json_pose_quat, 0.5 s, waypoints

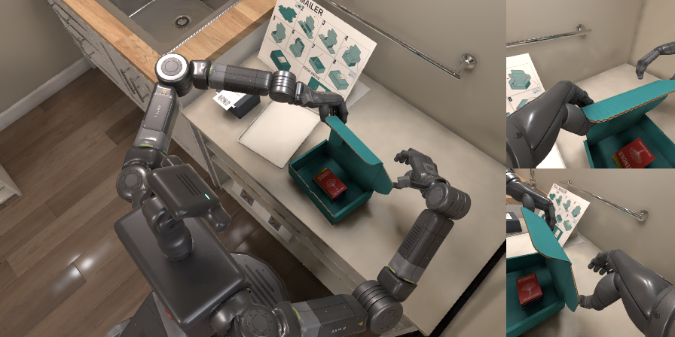R 617 -142 971, -10 41 -91, 81 56 17, 60, tips 15 9 124, 21 84 125, 4 85 125, -12 85 122, -27 87 109. L 606 75 973, 1 -57 -82, -98 15 -12, 0, tips 14 -34 123, 21 -50 122, 4 -47 125, -12 -46 122, -28 -49 109. Base. Camera 65 -318 1979, 22 40 -89, 78 -63 -9
{"right": {"position": [0.617, -0.142, 0.971], "rotation": [0.138, -0.436, -0.873, -0.166], "gripper": 0.060, "thumb": [0.015, 0.009, 0.124], "index": [0.021, 0.084, 0.125], "middle": [0.004, 0.085, 0.125], "ring": [-0.012, 0.085, 0.122], "little": [-0.027, 0.087, 0.109]}, "left": {"position": [0.606, 0.075, 0.973], "rotation": [0.187, 0.608, -0.736, 0.234], "gripper": 0.000, "thumb": [0.014, -0.034, 0.123], "index": [0.021, -0.050, 0.122], "middle": [0.004, -0.047, 0.125], "ring": [-0.012, -0.046, 0.122], "little": [-0.028, -0.049, 0.109]}, "base": [0.000, 0.000, 0.000]}

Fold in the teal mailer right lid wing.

{"right": {"position": [0.582, -0.122, 0.966], "rotation": [0.140, -0.437, -0.873, -0.167], "gripper": 0.061, "ring": [-0.013, 0.085, 0.121], "little": [-0.028, 0.087, 0.109]}, "left": {"position": [0.605, 0.075, 0.965], "rotation": [0.187, 0.611, -0.734, 0.229], "thumb": [0.010, -0.061, 0.110], "index": [0.020, -0.037, 0.115], "middle": [0.006, -0.027, 0.111], "ring": [-0.011, -0.041, 0.119], "little": [-0.027, -0.050, 0.110]}}
